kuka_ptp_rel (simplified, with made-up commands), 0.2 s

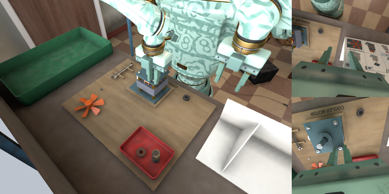R joints 125 6 -103 98 -96 92 -123, 434 39 952, 0 0 -100, -6 100 0, 17. L joints 150 66 -114 137 151 -109 103, 352 260 1011, 0 0 -100, -1 100 0, 52. Torso joints 226. Base. Camera 777 320 1375, -47 -44 -76, -66 75 -3

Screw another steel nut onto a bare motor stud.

R: PTP_REL {A1 0.02, A2 0.07, A3 0.03, A4 0.08, A5 0.02, A6 0.01, A7 -0.10}
R: GRIP(0.0)
